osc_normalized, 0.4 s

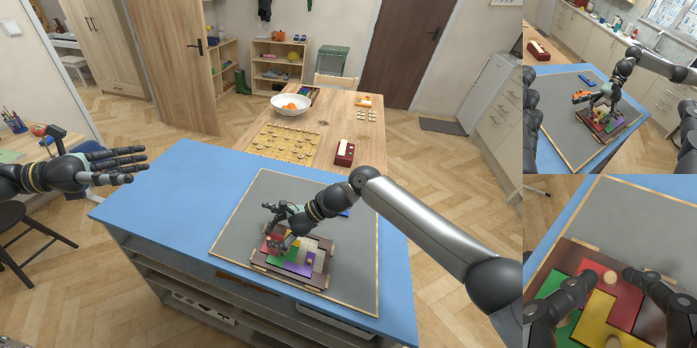R 518 99 912, -23 69 -69, 93 37 6, 21, tips 0 -20 145, 23 103 128, 0 19 147, -23 103 128. L 422 383 1195, 53 -85 -7, -78 -51 35, 126, tips 0 76 145, 23 -74 147, 0 -74 147, -23 -74 147. Camera 136 25 1492, 73 20 -65, 26 -96 0

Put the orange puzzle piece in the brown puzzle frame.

[0.160, -0.100, 0.208, -0.003, 0.000, -0.172, 0.38, 0.000, -0.030, -0.002, 0.000, -0.008, 0.001, 0.000, 0.034, -0.002, 0.000, -0.008, 0.001, 0.000, 0.000, 0.000, 0.000, 0.000, 0.000, -1.00, 0.000, 0.000, 0.000, 0.000, 0.000, 0.000, 0.000, 0.000, 0.000, 0.000, 0.000, 0.000]
